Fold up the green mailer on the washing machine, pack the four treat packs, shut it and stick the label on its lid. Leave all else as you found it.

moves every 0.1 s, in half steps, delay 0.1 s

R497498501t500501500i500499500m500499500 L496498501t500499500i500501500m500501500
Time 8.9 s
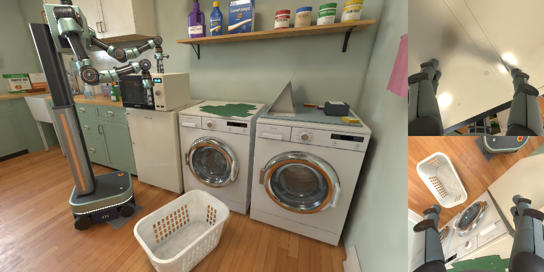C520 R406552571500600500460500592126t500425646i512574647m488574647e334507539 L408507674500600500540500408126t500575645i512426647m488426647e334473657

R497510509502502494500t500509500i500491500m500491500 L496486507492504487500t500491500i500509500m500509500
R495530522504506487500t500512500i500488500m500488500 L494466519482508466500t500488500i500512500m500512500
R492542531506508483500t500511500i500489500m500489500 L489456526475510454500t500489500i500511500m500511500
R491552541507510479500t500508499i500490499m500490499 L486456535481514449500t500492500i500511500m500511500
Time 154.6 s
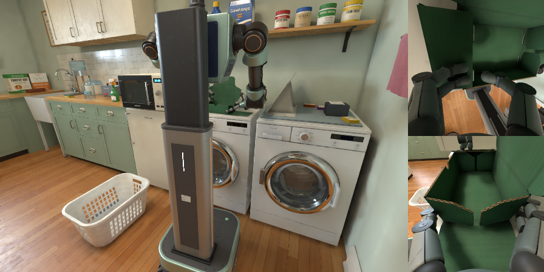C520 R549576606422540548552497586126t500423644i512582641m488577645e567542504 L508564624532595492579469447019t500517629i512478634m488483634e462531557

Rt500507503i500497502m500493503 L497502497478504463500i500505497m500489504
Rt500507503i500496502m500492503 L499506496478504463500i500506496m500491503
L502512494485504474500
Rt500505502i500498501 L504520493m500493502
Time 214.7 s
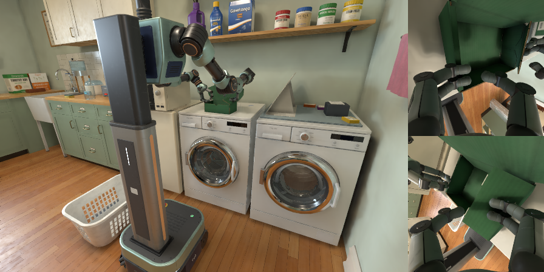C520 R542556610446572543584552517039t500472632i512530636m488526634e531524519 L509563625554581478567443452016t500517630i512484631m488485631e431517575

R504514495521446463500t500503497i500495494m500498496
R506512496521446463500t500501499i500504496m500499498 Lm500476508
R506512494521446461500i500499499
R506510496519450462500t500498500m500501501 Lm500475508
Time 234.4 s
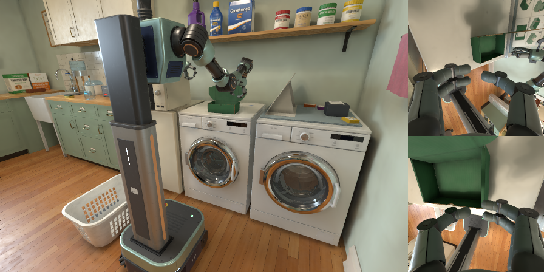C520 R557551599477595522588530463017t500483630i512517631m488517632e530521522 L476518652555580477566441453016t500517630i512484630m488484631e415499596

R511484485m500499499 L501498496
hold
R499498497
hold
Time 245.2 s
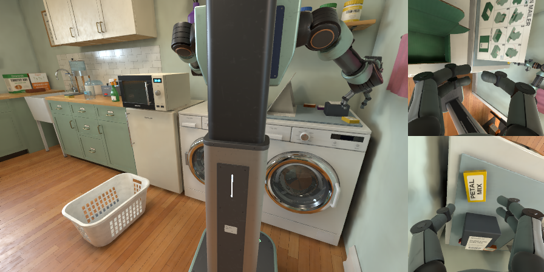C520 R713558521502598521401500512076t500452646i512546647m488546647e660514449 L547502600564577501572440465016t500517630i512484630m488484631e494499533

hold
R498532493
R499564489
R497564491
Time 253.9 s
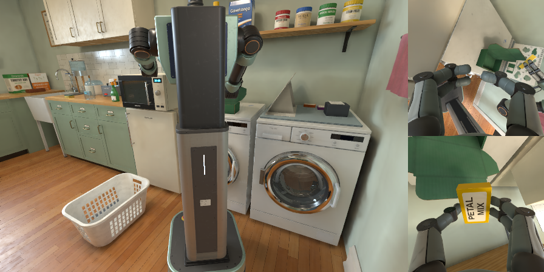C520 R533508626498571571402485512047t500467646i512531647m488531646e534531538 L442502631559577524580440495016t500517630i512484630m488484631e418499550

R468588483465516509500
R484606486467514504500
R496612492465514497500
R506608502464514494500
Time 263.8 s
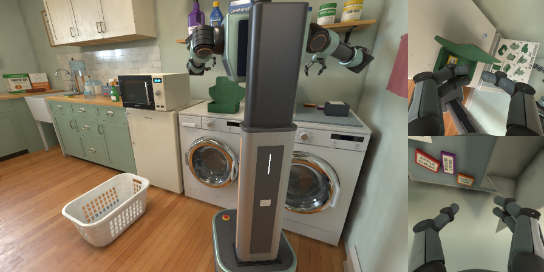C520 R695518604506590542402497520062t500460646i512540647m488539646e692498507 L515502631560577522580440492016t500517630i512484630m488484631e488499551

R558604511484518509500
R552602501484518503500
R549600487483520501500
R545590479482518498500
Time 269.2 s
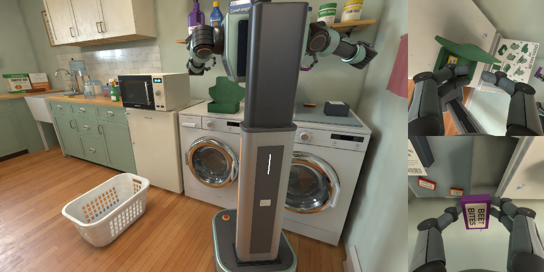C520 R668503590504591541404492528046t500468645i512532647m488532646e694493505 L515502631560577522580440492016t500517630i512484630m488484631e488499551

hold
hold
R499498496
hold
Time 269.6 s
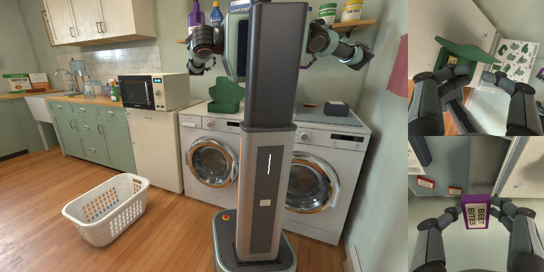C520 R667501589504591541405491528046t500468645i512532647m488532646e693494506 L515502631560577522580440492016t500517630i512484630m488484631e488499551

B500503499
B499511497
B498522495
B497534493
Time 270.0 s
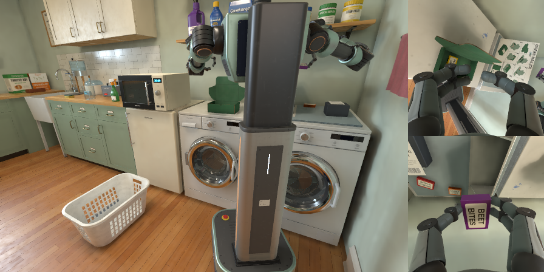C520 R667502589504591541405491529046t500468645i512532647m488532646e691494506 L515502631560577522580440492016t500517630i512484630m488484631e486499551

B497545490
B496552488
B495558487
B495563486
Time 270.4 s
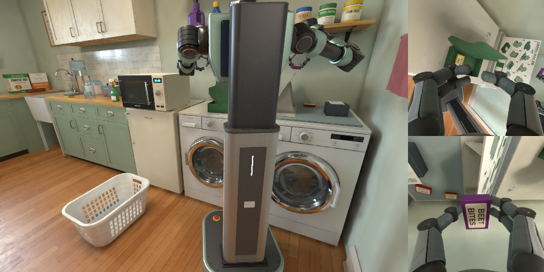C520 R651501583505591541405491531046t500468645i512532647m488532646e674494500 L500502630561577520579440489016t500517630i512484630m488484631e470499550

B496564486
B496563486
B496561486
B496557487
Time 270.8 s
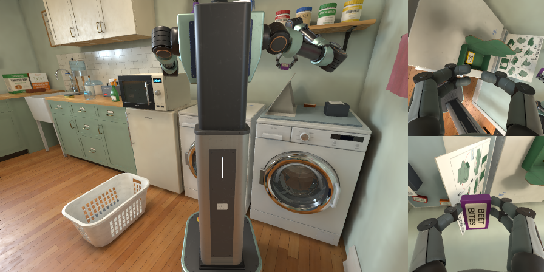C520 R628501576507591541407491535046t500468645i512532647m488532646e648494492 L479502629561577518579440486016t500517630i512484630m488484631e447499551

B496551488
B496542490
B497533493
B498521496
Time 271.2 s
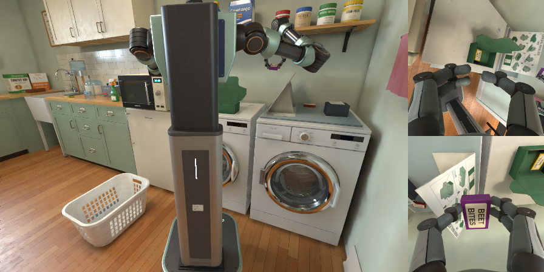C520 R609501571509591541408492539046t500468645i512532647m488532646e627494486 L463502629562577515578440483016t500517630i512484630m488484631e428499552

B500509498
hold
hold
hold
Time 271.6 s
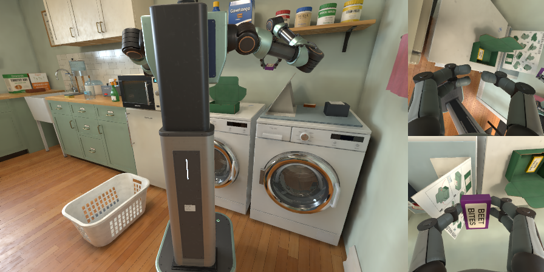C520 R605501570509591541409492540046t500468645i512532647m488532646e621494485 L458502629562577515578440482016t500517630i512484630m488484631e423499553

hold
hold
hold
hold
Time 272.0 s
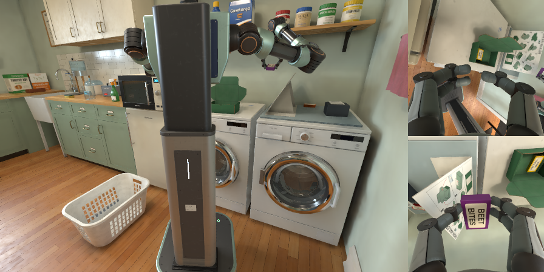C520 R606501570509591541409491540046t500468645i512532647m488532646e622494485 L459502629562577515578440482016t500517630i512484630m488484631e423499553

hold
hold
R482528509
R463558523
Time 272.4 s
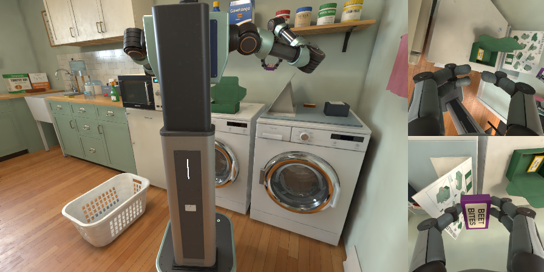C520 R606502570509591541409491540046t500468645i512532647m488532646e621494485 L459502629562577515578440482016t500517630i512484630m488484631e423499553

R451580534504498501500
R445590539506498502500
R445592539
R445592539500500500500
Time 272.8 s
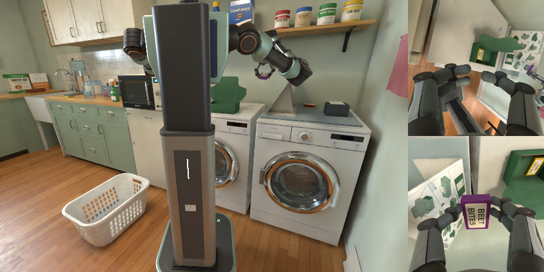C520 R596518578508590542408490539046t500468645i512532647m488532646e612513492 L459502630562577515578440482016t500517630i512484630m488484631e423499553

R444592540494500498500
R442592542490502499500
R439590543485502499500
R437584544482500503500
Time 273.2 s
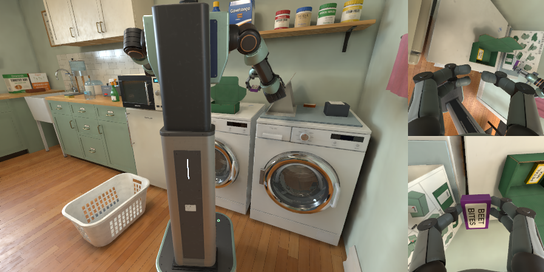C520 R585539587508592539408491539046t500468645i512532647m488532646e587534501 L459502629562577515578440482016t500517630i512484630m488484631e423499553

R424546544488492511500
R409510546495484522500
R400482541504482525500
R396476535509484524500
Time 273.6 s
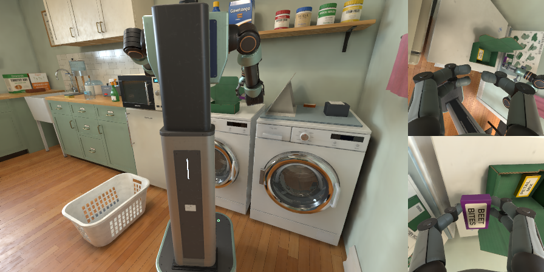C520 R568550597498595530407487535046t500468645i512532647m488532646e566538512 L459502629562577515578440482016t500517630i512484630m488484631e423499553

R393480530508488522500
R394490528502496513500
R415510528491510495500
R446528530478518476500
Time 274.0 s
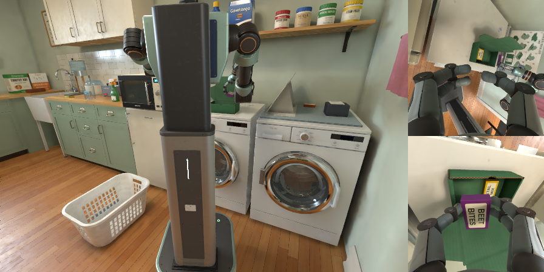C520 R544547604481593533408472526046t500468645i512532647m488532646e550536518 L459502629562577515578440482016t500517630i512484630m488484631e423499553

R490528530475518468500
R527518526478514470500
R532508513487508481500
hold
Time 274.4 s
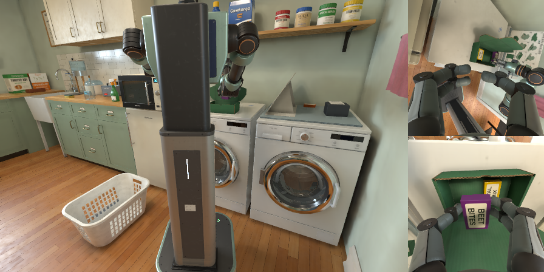C520 R540553611504598518408496540046t500468645i512532647m488532646e537527527 L458502630562577515578440482016t500517630i512484630m488484631e423499553

hold
hold
R501522498
R503548499
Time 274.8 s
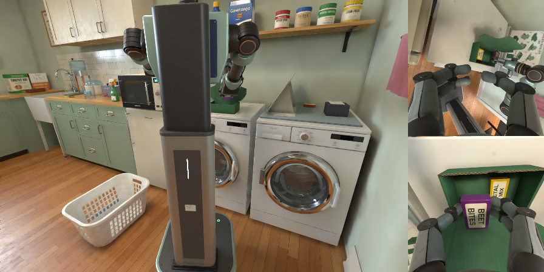C520 R542553611507599516409500541046t500468645i512532647m488532646e537526528 L459502629562577515578440482016t500517630i512484630m488484631e423499553

R503560499
R503558499
R503556497
R503552497
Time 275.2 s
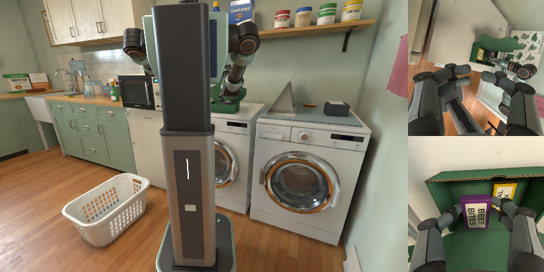C520 R543565612507599516409500541046t500468645i512532647m488532646e538529526 L459502629562577515578440482016t500517630i512484630m488484631e423499553

R503540499
R501526498
R501520496
R501518498t500509499i500493499m500493499
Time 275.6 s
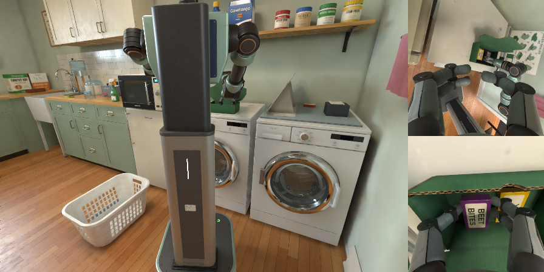C520 R543575612507599516409500541046t500468645i512532647m488532646e538531524 L459502629562577515578440482016t500517630i512484630m488484631e423499553

Rt500503500i500498500m500498500
R501502498t500499500i500501500m500501500
Rt500498500i500502500m500502500
Rt500497500i500504500m500503500
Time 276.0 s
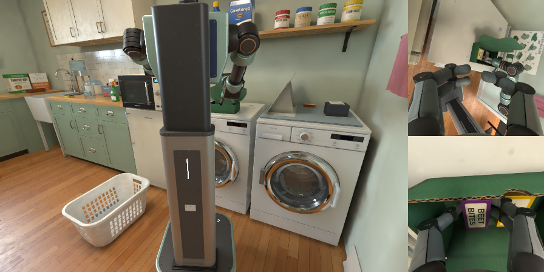C520 R543577612507599516409500541048t500467646i512533647m488533647e539532523 L459502629562577515578440482016t500517630i512484630m488484631e423499553

R501498496500502500500t500497500i500504500m500504500
Ri500504500m500503500
Rt500497499
hold
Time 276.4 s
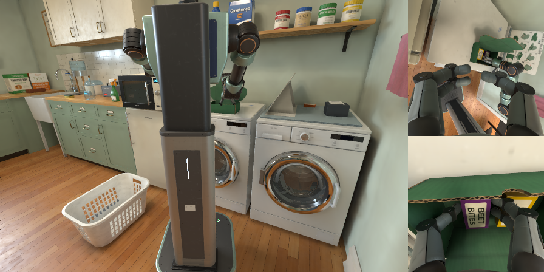C520 R543578612507599516409500542054t500464646i512536647m488536647e539532523 L459502629562577515578440482016t500517630i512484630m488484631e423499553

Rt500498499
hold
Ri500499500
hold
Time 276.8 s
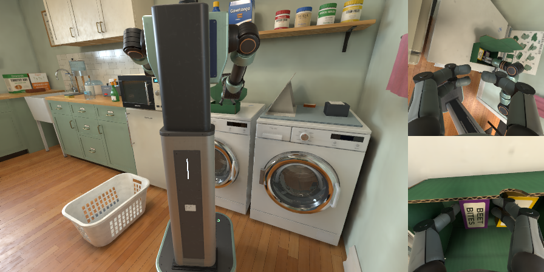C520 R543578612507599516409500542058t500462645i512537647m488537647e539532523 L459502629562577515578440482016t500517630i512484630m488484631e423499553

hold
hold
Rt500500501
R501498498
Rt500501501
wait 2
R501472496
R500444494
R504420489503498499500
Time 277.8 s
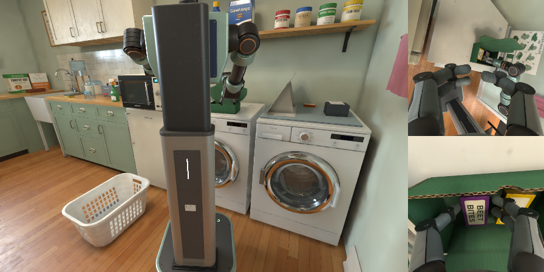C520 R543574611507599516409500542057t500463646i512537647m488537647e539532523 L459502629562577515578440482016t500517630i512484630m488484631e423499553

R515410480504498499500
R545422466509494499500
R576444456513490498500
R595468447515488499500
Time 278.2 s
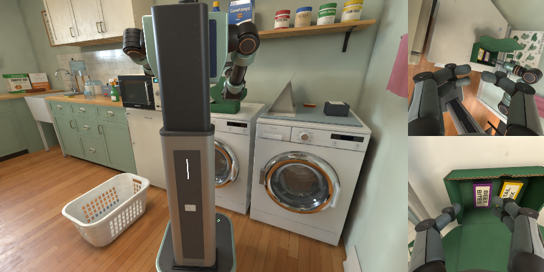C520 R549557607507597521408498539057t500463646i512537647m488537647e540533523 L459502629562577515578440482016t500517630i512484630m488484631e423499553

R607480445518488497500t500496500i500504500m500504500
R605478451520486498500t500487500i500512500m500512500
R602466460520486498500t500480500i500520500m500520500
R594444472520486498500t500479500i500520500m500520500
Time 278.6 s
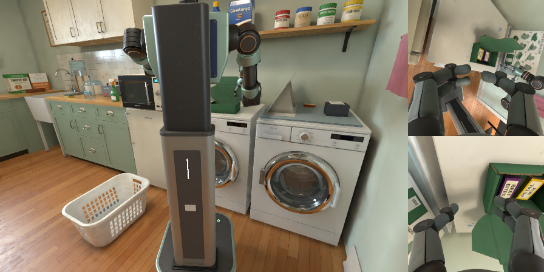C520 R572551596506593536404495529071t500455646i512543647m488543647e562540510 L459502629562577515578440482016t500517630i512484630m488484631e423499553

R583424485520486498500t500486499
R570410498520486498500
R563404506520486498500
R560398509520486498500
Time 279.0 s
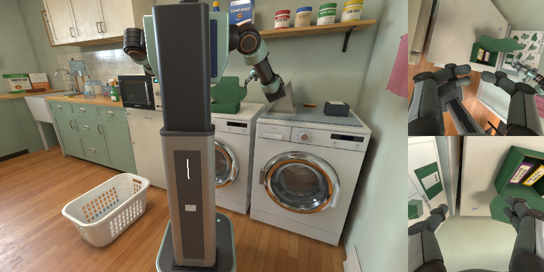C520 R590534595503587550402493518104t500439646i512560647m488560647e590531501 L459502629562577515578440482016t500517630i512484630m488484631e423499553

R558400509520486498500m500501500
R556404508520488498500
R554408508518488497500
R547420505515490499500
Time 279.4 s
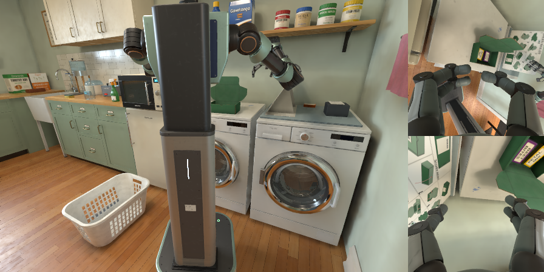C520 R602513597499579562400493507105t500438645i512560647m488561647e608515497 L459502629562577515578440482016t500517630i512484630m488484631e423499553

R537436504513492498500
R518466502
R504486499
hold
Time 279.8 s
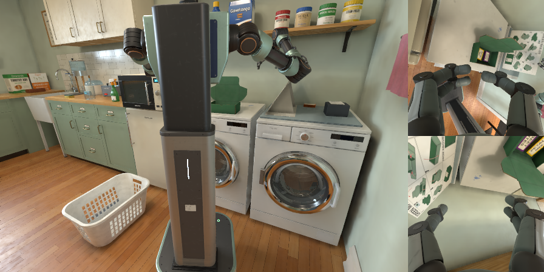C520 R609502599496574567400493501105t500438645i512560647m488561647e614506495 L459502629562577515578440482016t500517630i512484630m488484631e423499553

hold
hold
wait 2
R497500497
hold
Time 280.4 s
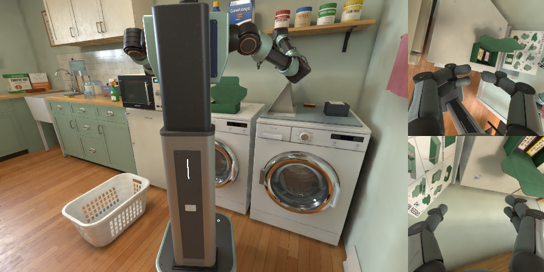C520 R609502599496574567400494501105t500438645i512560647m488561647e614506496 L459502629562577515578440482016t500517630i512484630m488484631e423499553

R497498497
hold
hold
B500497501
B501489503
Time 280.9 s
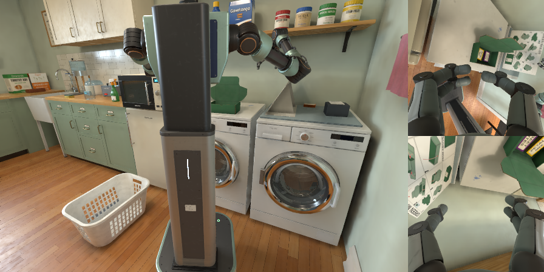C520 R609502599496574567400494501105t500438645i512560647m488561647e614506495 L459502629562577515578440482016t500517630i512484630m488484631e423499553

B502478505
B503466507
B504455510
B505448512
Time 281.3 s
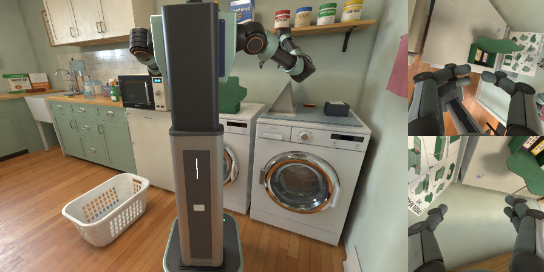C520 R616502601496574567400494500105t500438645i512560647m488561647e622506498 L466502629562577516578440484016t500517630i512484630m488484631e430499552

B506442513
B507438513
B507436514
B506437515
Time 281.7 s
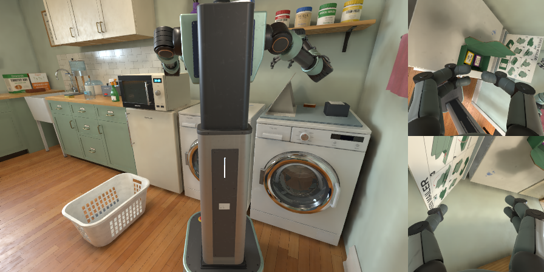C520 R638502608492574567400494496105t500438645i512560647m488561647e645506504 L487502629561577519579440487016t500517630i512484630m488484631e452499551

B506441514
B506444513
B505453510
B504460509
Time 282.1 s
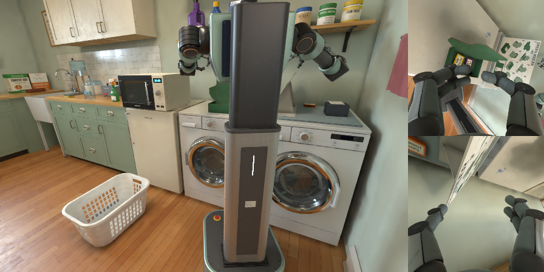C520 R658503615489574566401493492105t500438645i512560647m488561647e670506512 L506502630560577521580440490016t500517630i512484630m488484631e474499551

B503470507
B501483504
hold
hold
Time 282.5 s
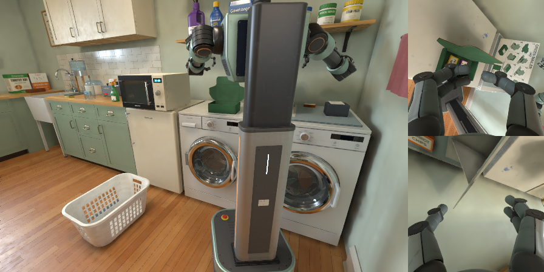C520 R667503618488574566401493490105t500438645i512560647m488561647e682506516 L514502631560577522580441492016t500517630i512484630m488484631e486499551

hold
hold
hold
hold
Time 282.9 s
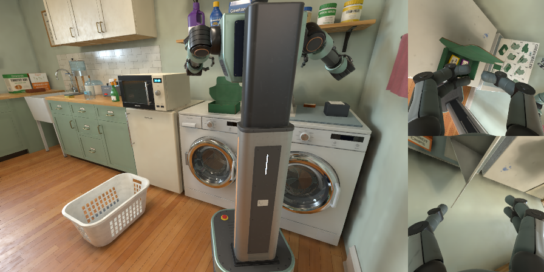C520 R664502618489574566401494490105t500438645i512560647m488561647e682506516 L512502631560577522580440492016t500517630i512484630m488484631e486499551

hold
hold
hold
hold
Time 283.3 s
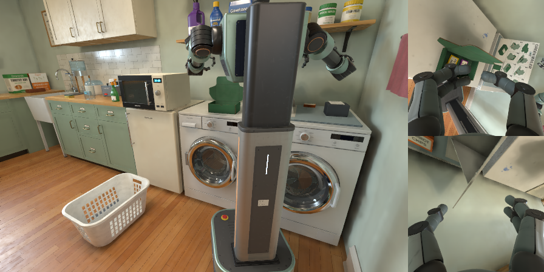C520 R666502618488574566401494490105t500438645i512560647m488561647e682506516 L513502631560577522580440492016t500517630i512484630m488484631e486499551

R463498484503490492500
R429498468505480485500
R406496454508476482500
R402490446514476477500
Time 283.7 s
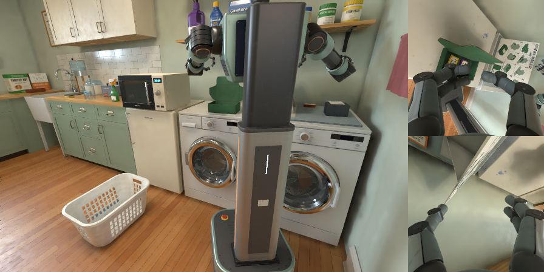C520 R655502614488573567402501480105t500438645i512560647m488561647e682508515 L513502631560577522580440492016t500517630i512484630m488484631e486499551

R425468448525484468500
R465446461536498461500
R523438495535516470500
R570440525531528483500
